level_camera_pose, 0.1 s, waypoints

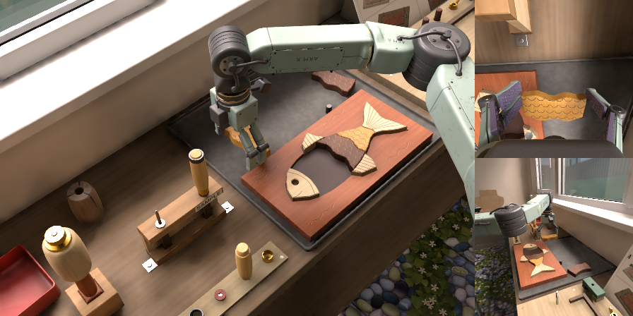R -54 806 714, -1 100 1, -62 -1 79, 107. Base. Camera 876, -5 76 65, 100 7 0
R486702429499600501438499579107 B500500500

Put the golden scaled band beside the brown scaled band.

R511699424500600500440500580101
